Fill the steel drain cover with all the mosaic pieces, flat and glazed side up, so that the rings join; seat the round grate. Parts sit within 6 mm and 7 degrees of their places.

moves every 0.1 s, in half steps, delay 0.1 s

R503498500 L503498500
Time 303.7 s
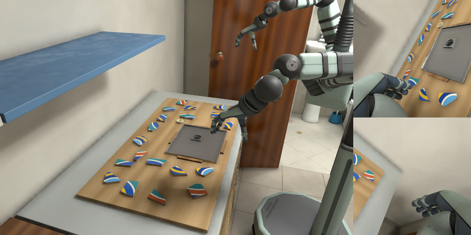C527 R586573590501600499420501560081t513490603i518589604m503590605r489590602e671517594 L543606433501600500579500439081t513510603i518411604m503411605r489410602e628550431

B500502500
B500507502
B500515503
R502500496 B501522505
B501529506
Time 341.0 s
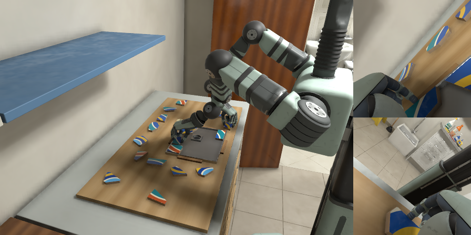C527 R563652532500600499583499445018t513518604i513560605m506537556r492534551e579545528 L502649495476597500597524489016t514480604i514441605m505462553r491464547e535557456

R496476495500508500500m500500498r500500498 Lt500503500
R489468491499518498500 L502496499i500499500
R481466484499530498500 L502492499t500503500
R475466479499542498500m500501498r500501498 L502486499m500500502r500501502
R470468473497552497500 L502482499t499501500i499499500m500501505r500501504
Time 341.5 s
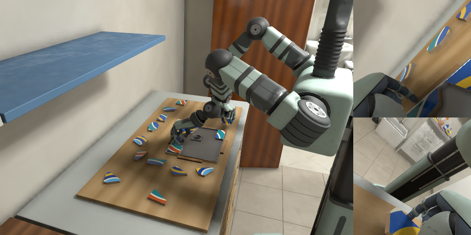C527 R559644529501600498569498428018t513518604i514560605m506537554r492534549e585542536 L502648495476597500597524489020t514483604i514439605m505462553r492465548e535556456

R465476472496558495500 L500478494500502500500m500501506r500501505
R463488471496562495500 L500472487500508500500m500501506r500501505
R461496470496564498500r500501499 L496472477502518499500t499503500i499496500m500500504r500501504
R462500467496562498500 L493476461500528497500t500505500i500495500m500500503
R463500466496562498500 L489484444499538496500i500495500r500500502
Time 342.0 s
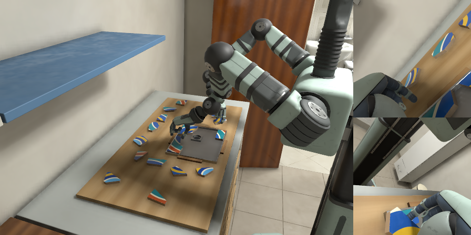C527 R548641521503600493517493402019t513518604i514560605m506538552r492536547e593547550 L501641491477597503595523477023t513485604i513436605m505464561r492466554e532548446

R462498467494564500500 L486492431500548494500t500503500
R463498469496562501500 L485498424499554493500
R463498469496560501500 L487498422498556494500e475488338
R463498469496560501500e514514520 L487496422497556497500e498492352
R465498472494562502500e509514514 L486496425497558497500
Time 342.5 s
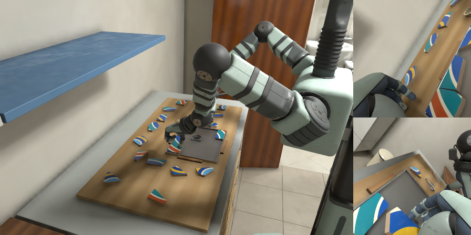C527 R537641512498599489459489409019t513518604i514560605m506538552r492536546e598550557 L497641471486599510573517434027t513488604i513433605m505464562r492466556e524543405

R465498472494562502500e501508504 L486498428496560495500
R464498470495562504500 L485496426496560495500
R464500470497564503500 L485498424496560498500
R463500471497564503500 L487500422494560500500
R463498471497562505500 L488500424493560498500
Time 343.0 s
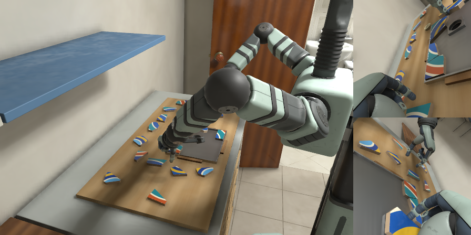C527 R526641504489599489415485450019t513518604i514560605m506538552r492536546e595550554 L493641450496599511527511404027t513488604i513433605m505464562r492466556e529549377

R464498470497562505500 L488498427492558499500
R464500470498564504500 L488498427492558499500
R465502472500562506500e436496418 L489500425492560499500
R467506473498558507500 L491502424493558501500
R472516476498550507500 L492506428493556501500
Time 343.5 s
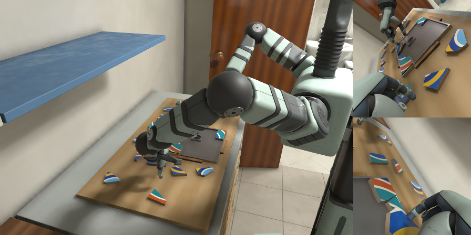C527 R515642496481598496402481505019t513518604i514560605m506538552r492536546e580549535 L489641429500600505471505404027t513488604i513433605m505464562r492466556e528549378

R479520481500540506500 L493512436493554501500
R485518489500528503500 L495520444494546502500
R493512495500516500500 L495522457496536501500
R502506499 L500518472496524501500
L501512483498512501500
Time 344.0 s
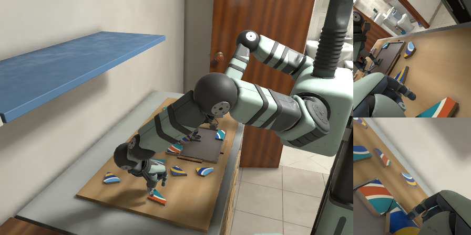C527 R511646493478598501406479527019t513518604i514560605m506538552r492536546e572553523 L486646415500600500437500422027t513488604i513433605m505464562r492466556e522553386

L502504493498506501500
hold
L504498502
L504498502500498500500
hold
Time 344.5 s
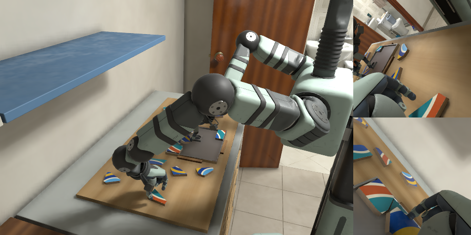C527 R511647493479598501406479527019t513518604i514560605m506538552r492536546e572554523 L486647414500600499435500424027t513488604i513433605m505464562r492466556e522553386

hold
R503498503 L504498502
L505498503
R504498502
hold
hold
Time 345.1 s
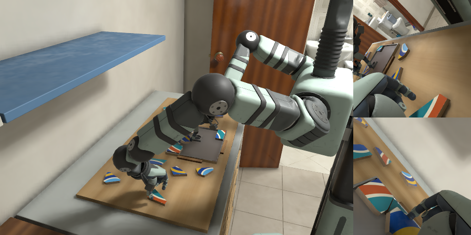C527 R511647494479598501406479527019t513518604i514560605m506538552r492536546e572553523 L486647414500600499435500424027t513488604i513433605m505464562r492466556e522553386

R500498500501498502500 L500508500
R497498500504496502500 L499520498t500497500i500502500
R497502500 L500520497t500494500i500505500
R500504500 L502512499t500491500i500508500
R504510502 Lt500489500i500510500
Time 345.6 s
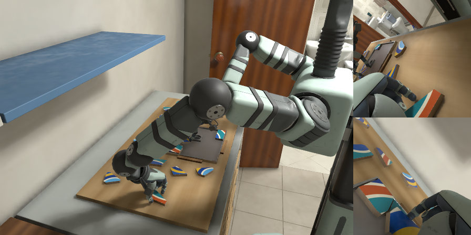C527 R510647494478598502406478524019t513518604i514560605m506538552r492536546e571554522 L485651413500600500435500424020t513483604i513437605m505464562r492466556e520556387

R504514502 Lt500499500i500502500
R504510502 Lt500495499i501506499m500500499r500500499
R503506500t501511498i501490498 Lt501490497i502511497m500500497r500500497
R499504498t500504500i500497500 Lt501487497i502513497
Rt500499500i500501500 Lt501486497i501514497m500500497
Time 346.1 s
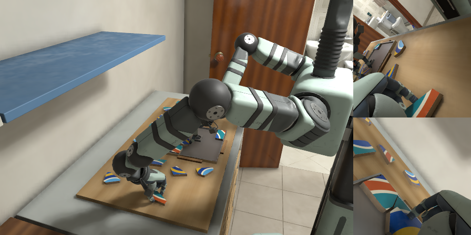C527 R510650494478597502406478525019t513517604i513561605m506538552r492536546e570556522 L485651414500600500435500424014t513479604i514442605m505464560r492466553e520556387

R502498499 Lt501487497m500500497r500500498
Rt500499500 Lr500500498
Rt500499500i500501500 L504494502m500500497r500500498
Rt500497500i500503500 L504488502
Rm500499502r500499502 L508478509i502513496m500500497r500500498
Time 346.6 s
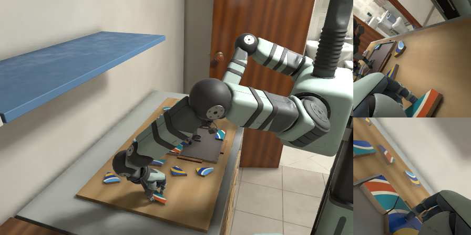C527 R510650493478597502406478525023t513515604i513563605m506538552r492536546e570556522 L486650414500600500435500424014t513479604i513442605m505463556r492466551e521555387

R503496500i500503500m500500505r500499504 L512470521498500501500
R503492500m500500505r500498506 L519466541497498505500
R504488502i499501500m500500505r500498505 L528464560495496507500m500499499r500499498
R503484503m500500505r500499505 L537466578495494507500
R503480503m500499504r500500503 L544470589495492507500e516464525
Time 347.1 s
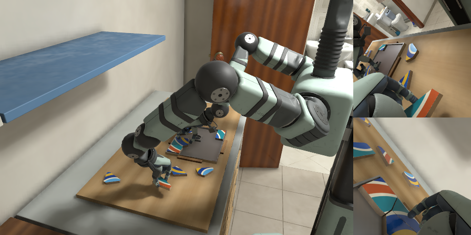C527 R510648493478597502406478525026t513513604i513566605m506537559r492533553e571555522 L491642427496600496438494422014t513479604i513442605m505463553r492465548e525545392

R509476511 L546480595495492507500e511472532
R515472521t500498500i500502500 L546492597494492508500r500499499e503480544
R525472542500498497500t500495500i500505500m500500501r500500501 L546498600494492508500
R536478564499498496500t500492500i500508500 L547498599494492508500
R545486585498500494500t500490500i500510500 L546502597494492508500
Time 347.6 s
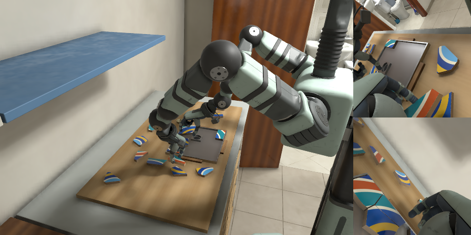C527 R515641502480598502405480524032t513509604i512570605m506536562r492534555e578548531 L503640453489599489445485418014t513479604i513442605m505463553r492464547e527538404

R554494598499500493500t500488500i500511500e562488589 L545508593492494506500
R558498603499500493500t500489500i500510500e573498596 L540516581494494505500
R559498604498500491500i500507500e585500591 L531522565497494505500
R559498604499500490500e592506584 L522520544498496504500
R558500603501500492500 L515514527
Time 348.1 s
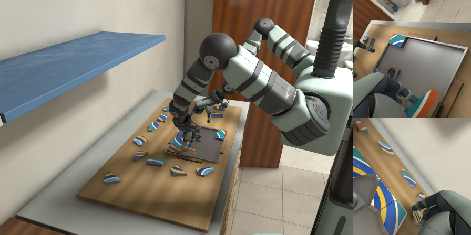C527 R531641531487599501404487524053t513495604i512584605m506536562r492534556e600546555 L512645473484597483450477416014t513479604i513442605m505463553r492464547e527539421

R558498603499500493500 L508506512
R559498604499500493500
R559498604501500492500
R558500603501498492500
R555508603499500493500e583534527
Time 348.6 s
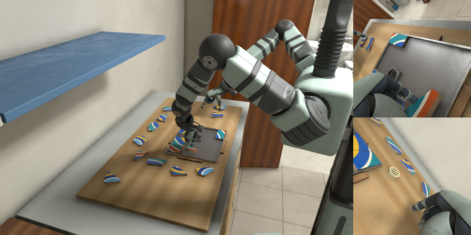C527 R548641563495600500403495523053t513495604i512584605m506536562r492534556e628551569 L513646475484597483450478416014t513479604i513442605m505463553r492464547e527540422

R553518597499500493500e565538521 L500500497
R548524585501500492500e544530512
R538524570500500494500
R527520548500500497500
R518514527500500497500
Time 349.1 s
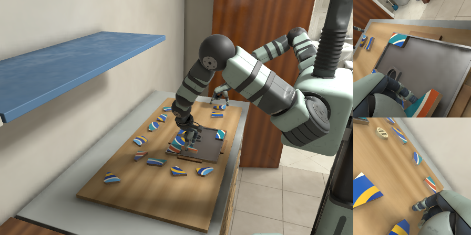C527 R559647582499600499403500523053t513495604i512584605m506536562r492534556e642559572 L513646475484597483450477416014t513479604i513442605m505463553r492464547e527540422

R509506511
hold
R500498497
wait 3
R500498494 L500500494
hold
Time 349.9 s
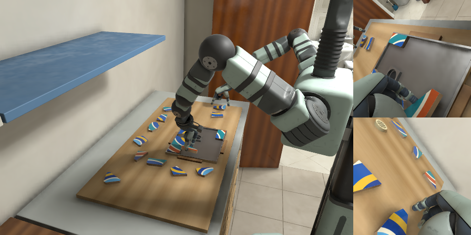C527 R560648583500600499403501523053t513495604i512584605m506536562r492534556e642559573 L513646475484597483450477416014t513479604i513442605m505463553r492464547e527540422

R499496496
L500498497
hold
hold
L499500496500498500500
L498500494501496502500
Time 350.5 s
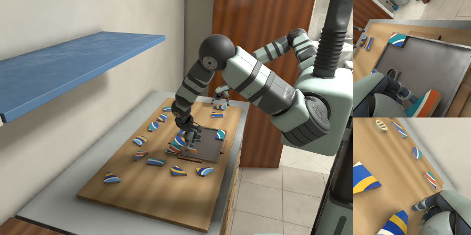C527 R559648583500600499403501523053t513495604i512584605m506536562r492534556e641559573 L513646474484597483450477416014t513479604i513442605m505463553r492464547e527540422

L498502494
L499506496
L500512497
L502514499
L503512497
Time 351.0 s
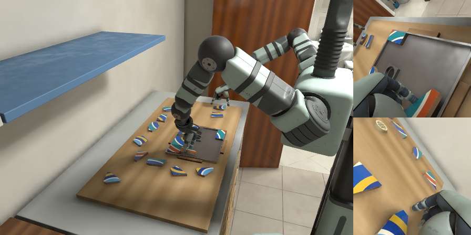C527 R559648583500600499403501523053t513495604i512584605m506536562r492534556e641559573 L512648474484597483452477415014t513479604i513442605m505463553r492464547e526541422

hold
L499502496
L496500495t502490498i501510498
L496500495t500497499i500503499
L497500497t500501500i500499500
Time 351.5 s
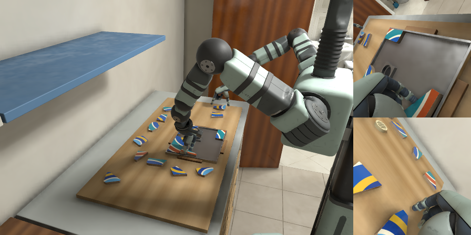C527 R559648583500600499403501523053t513495604i512584605m506536562r492534556e641559573 L512649474484597483452478415015t513479604i513442605m505463553r492464547e525542422

hold
Lt500501500
Li500499500
L500498497t500503500i500497500
Li500496500
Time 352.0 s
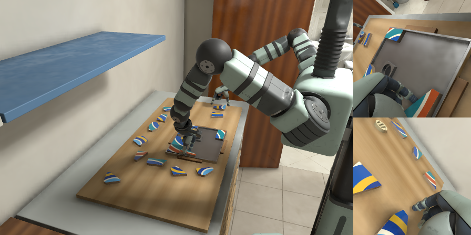C527 R559648583500600499403501523053t513495604i512584605m506536562r492534556e641559573 L511650474484597483452478415018t513481604i513440605m505463553r492464547e525542422

L500496497i500498500m500500502r500501502
L500492497i500499500m500501504r500501504
L503490497m500500505r500501504
L503486497m500500505r500501505
L500480497m500500505r500501504
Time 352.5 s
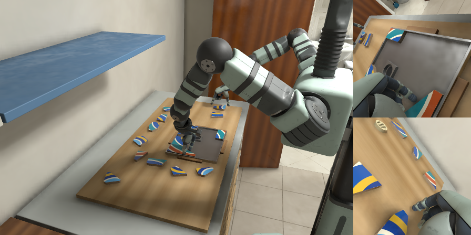C527 R559648583500600499403501523053t513495604i512584605m506536562r492534556e641559573 L511648474484597483452478415021t513484604i513437605m505463557r492465551e526541421

L500476497r500501504
L502476499
L502484499m500500501
hold
hold
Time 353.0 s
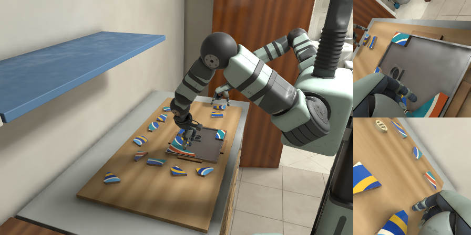C527 R559648583500600499403501523053t513495604i512584605m506536562r492534556e641559573 L511643474484597483452478415021t513484604i513437605m505463562r492467555e528538420

hold
L501490507502500499500t500497500i500503500
L500482521503500497500t500493500i500506500
L498486541506500495500t500490500i500509500
L498496559508500491500t500498500i500502500
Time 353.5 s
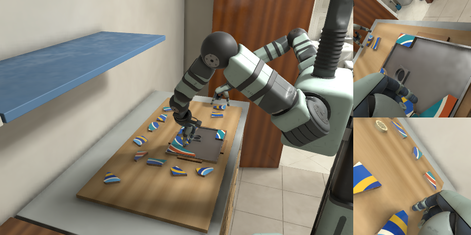C527 R559648583500600499403501523053t513495604i512584605m506536562r492534556e641559573 L511641479486598486452481415013t513478604i513442605m505463562r492467555e528539422

L498506581512500487500t500493498i501507498m500500499r500499499
L497514592515500487500t499500500i500502500m500500501r500499500
L497520584514498488500t500497500i500503500
L500524568511498491500r500500501
L500520547509500495500t500497499i500503499m500500499
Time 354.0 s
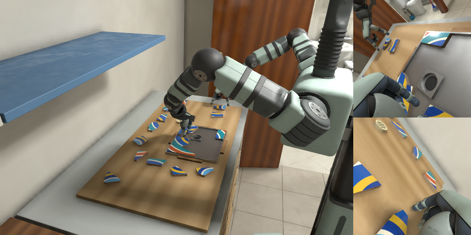C527 R559648583500600499403501523053t513495604i512584605m506536562r492534556e641559573 L511645502498600496451496413007t513474604i513447605m506463563r492466555e522553432

L501516526507500496500t500501500i499500500m499500500
L501512510t500499500i500501500
R502498496 L500512500t500495499i500505499m500500499r500500499
L500510497t501489497i502511497m500500497r500500497
L500510497t500502501i500499501m501500500r500501500
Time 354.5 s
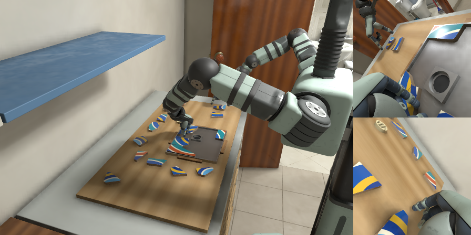C527 R559648583500600499403501523053t513495604i512584605m506536562r492534556e642559573 L511649506499600499451499413000t513467602i514455603m505463560r492466554e521558435

L500504500t500502501i500498501m500500501r500500501
L500500503t499506502i499493502
L500498503
L501498502
hold
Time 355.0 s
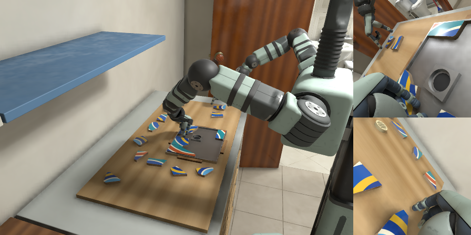C527 R559648583500600499403501523053t513495604i512584605m506536562r492534556e642559573 L510650508499600499451499413005t513473604i513448605m505463562r492466555e521559436

L500500500
hold
L502498499
L502492496i499499500
L503486495
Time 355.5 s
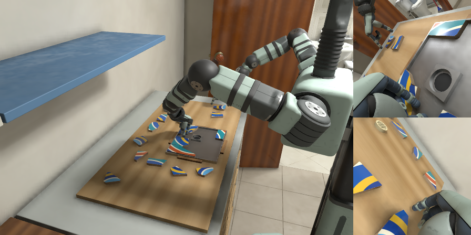C527 R559648583500600499403501523053t513495604i512584605m506536562r492534556e642559573 L510649508499600499451499413005t513473604i513448605m505463562r492466555e521559436

L502474493
L501464492
L502468493
L502476496
hold
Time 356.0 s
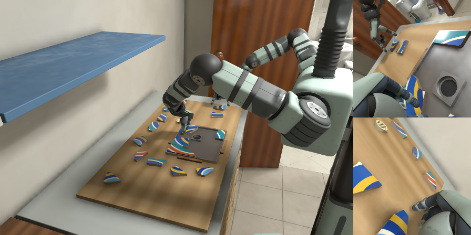C527 R559648583500600499403501523053t513495604i512584605m506536562r492534556e642559573 L511642507499600499451499413005t512473604i513448605m505463562r492466555e522554434

hold
hold
R500510497 L504494486500498500500t500504500i500496500
R499520498t500502500 L508490472500496500500t500507500i500493500e496488474
R499516498t500506500i500496500 L513492450500490500500t500510500i500490500
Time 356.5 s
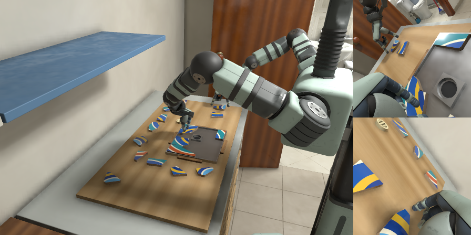C527 R559651583500600499403501523053t513495604i512584605m506536562r492534556e640560573 L511641504499600499452499412010t512476604i513445605m505463562r492466555e522552431

R500510497t500509500i500493500 L519496426500486500500t500512500i500489500
Rt500510500i500490500 L526498404500482500500t500512500i499488500
Rt500505500i500491500 L528498390500478500500t500512500i499489500
Rt500501500i500501500 L530498383500476500500i500492500
Rt500506500i501496500m500500499r500500499 L531500379500476500500
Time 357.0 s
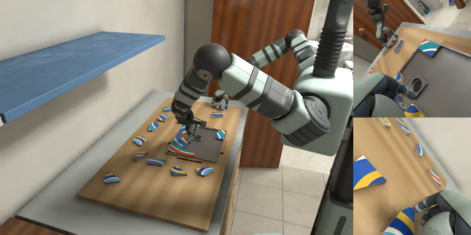C527 R559652583500600499403501523041t513502604i512576606m506536562r492534556e639561573 L518641478499600499469499405034t512493605i512428605m505463562r492466555e524542408

R500498497t500513500i501491500m500500497r500500497 L531506382500478500500
Rt501515500i501486501 L531514388499480498500
Rm500500497 L527520401499482498500
Rt501515499i501484500m500500497r500500498 L521524419500484500500
R502494499r500500498 L516522445500488500500
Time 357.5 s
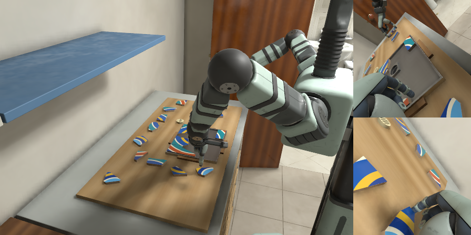C527 R559652583500600499403501524039t513505605i513576606m506537558r492534553e639561573 L525645450499600500488500401037t512494605i513427605m505463562r492466555e530542383

R500488497m500500497r500500498 L510516465499494498500
R497480490i500485499r500500498 L504508483
R489472478
R477466457502500499500t501516499m500500498r500500498
R464464436
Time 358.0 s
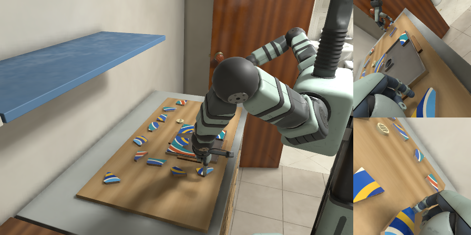C527 R556646578500600499403501523039t513505604i512575605m506537555r492534550e637557572 L526647445500600499491499400037t512494605i513427605m505463562r492466555e531543380

R453466417500502497500
R444472403m500501498r500501499
R439484397500502497500e406468467
R438494395
R438498395
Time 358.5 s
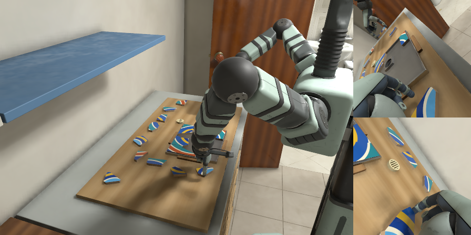C527 R538641549503600500403503525039t513505604i512575605m506538553r492535548e614547563 L526647445500600499491499400037t512494605i513427605m505463562r492466555e531543380

R441498396499500498500t500515499r500501499
R441498396500502497500
R441498396
R440502399
R444508403499500498500e424518426
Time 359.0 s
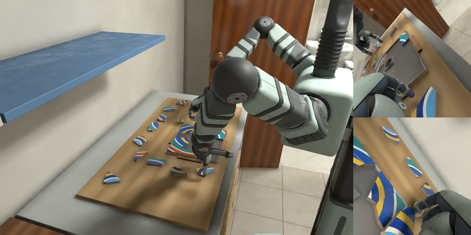C527 R521642520505600500403505526039t513505604i512575605m506538553r492535547e588544543 L526647445500600499491499400037t512494605i513427605m505463562r492466555e531543380

R452516415e436526434 Le499504496
R460520431499502498500e448530442
R474518454e462526459
R485514473e477520475
R495508488
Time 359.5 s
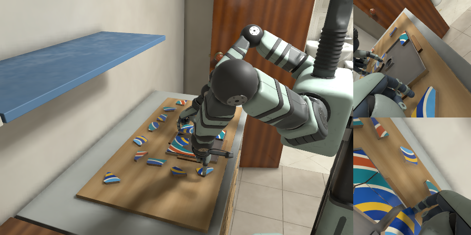C527 R512646506507600499404507527039t513505604i512575605m506538553r492536547e576550529 L526647445500600499491500400037t512494605i513427605m505463562r492466555e531544379

hold
hold
hold
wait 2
R504498505 L503498503
hold
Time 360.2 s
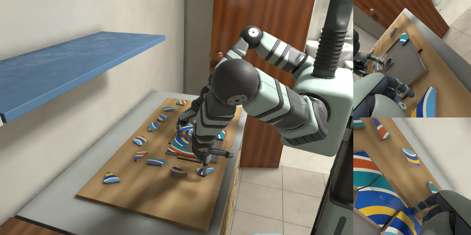C527 R512647506506600499404506527039t513505604i512575605m506538553r492536547e576550529 L526647445500600499491499400037t512494605i513427605m505463562r492466555e531544379

hold
hold
R497500503500500513500 L502510499498498501500
R494500505499500524500 L502520499t500498500i500502500
R497502505499500517500 L501518502t500494500i500506500
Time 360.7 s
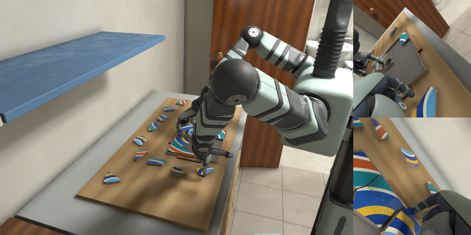C527 R511647507500600499404500527039t513505604i512575605m506538553r492536547e576551531 L526649445500600499492499400037t512494605i513427605m505463562r492466555e529545380

R500504503500500506500 L501512502t500491500i500509500
R503506500 Lt500489500i500511500
R504506499 L503498500501500502500t500498500i500503500
L503498500t501494499i501506499m500500499r500500499
R506500500 Lt501489498i501511498m500500497r500500497
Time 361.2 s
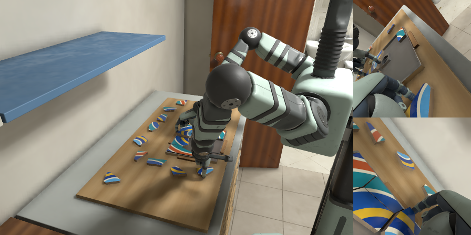C527 R511649507495600499404495526039t513505604i512575605m506538553r492536547e576552531 L526651445499600499492499400026t512487605i513435605m505463562r492466555e528546380

R504500502500500497500 Lt501487498i501513498
R501500502500500494500 Lt501485497i501515497m500500497
R500502500501500492500 Lm500500497r500500498
R502502499501500492500 Lr500500498
L503494500m500500497r500500498
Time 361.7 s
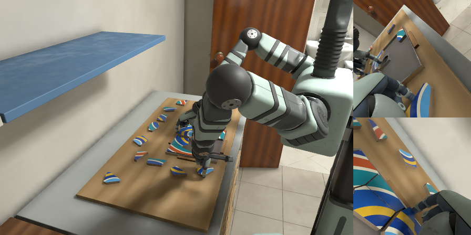C527 R511649507501600499404501526039t513505604i512575605m506538553r492536547e575552530 L525651445499600499492499400023t513486604i512436605m505463557r492466551e528547380

L503488500
L504482502m500500498r500500498
L504476502m500500498
L503476500
L502480499m500499498r500499498
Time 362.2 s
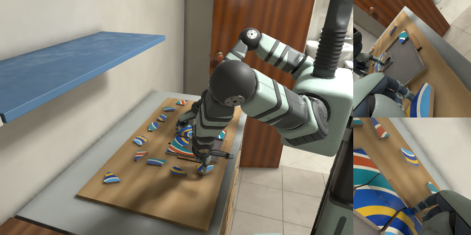C527 R511649507501600500404501526039t513505604i512575605m506538553r492536547e575552530 L526647445499600499492499400023t513486604i512436605m505463554r492466549e531543379

R501498502 L502488499
L503494500
hold
Lt500486498r500499499
hold
